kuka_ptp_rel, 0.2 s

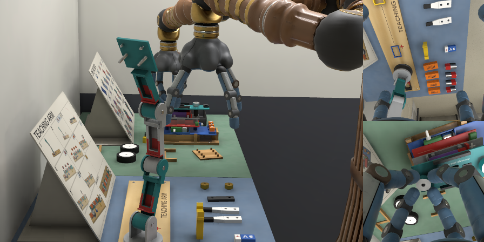R joints -41 92 103 115 -86 -78 166, 598 -350 150, 0 0 -100, -50 87 0, 25, tips 0 -22 177, 23 0 178, 0 22 178, -23 0 178. L joints 75 88 -81 135 95 -97 99, 480 333 287, 0 0 -100, -78 -63 0, 195, tips 0 110 179, 110 0 179, 0 -110 179, -110 0 179. Torso joints 394. Base. Camera 506 1751 652, 2 -96 -27, -100 -2 2

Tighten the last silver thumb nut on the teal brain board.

R: PTP_REL {A1 -0.22, A2 -0.58, A3 -0.78, A4 0.04, A5 0.18, A6 -0.95, A7 -13.83}
R: GRIP(28.6)
R: SET_ring({ring_x -0.6, ring_y 0.0, ring_z 1.0})
